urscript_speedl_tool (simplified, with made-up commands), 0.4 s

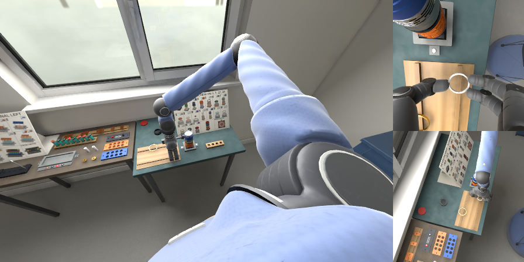R -149 723 482, 1 100 -2, 25 -2 -97, 34, tips 0 -30 158, 15 27 160, -15 27 160. Head -35 46. Camera 758, 0 72 69, 100 0 0

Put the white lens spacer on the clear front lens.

speedl(in_tool([0.069, -0.028, -0.228, 0.00, 0.00, 0.00]), a=5)
rq_move(223)
set_thumb([0.000, 0.000, 0.000])
set_index([0.000, 0.000, 0.000])
set_middle([0.000, 0.000, 0.000])
set_head([0.00, 0.00])
